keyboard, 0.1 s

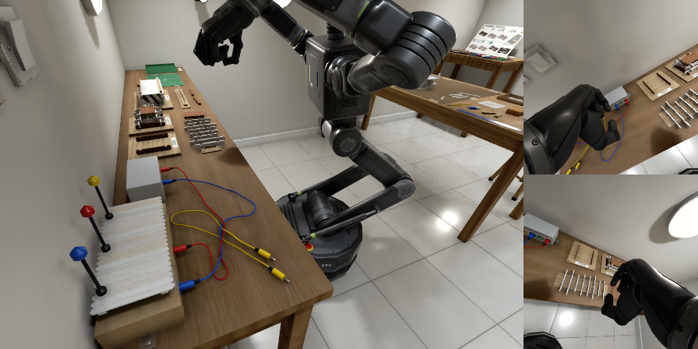R -109 127 914, 0 100 0, -100 0 -8, 8, tips 18 31 106, 18 63 108, 6 43 74, -10 40 66, -21 39 60. L -98 138 639, -8 97 21, 94 0 34, 8, tips 17 -30 107, 18 -63 108, 6 -43 74, -10 -40 66, -21 -39 60. Base. Camera 450, 1 57 82, 100 -2 0

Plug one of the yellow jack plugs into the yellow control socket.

R> w1 L> w1 B 1 2 0.2
